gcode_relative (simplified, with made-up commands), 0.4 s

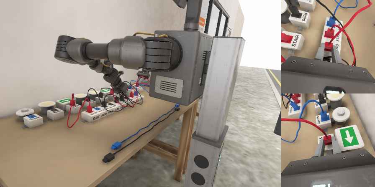R 605 -428 70, 0 73 -69, 100 1 1, 23. L 458 -77 69, 0 -70 -71, -100 0 -1, 23. Base. Camera -215 756 400, 53 -80 -28, -82 -57 7

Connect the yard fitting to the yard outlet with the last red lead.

T1 G91 G1 X0.0 Y0.0 Z-8.0 A-0.2 B0.1 C0.2 S0.3
T2 G91 G1 X0.4 Y-0.4 Z-8.2 A0.6 B0.2 C0.1 S0.4
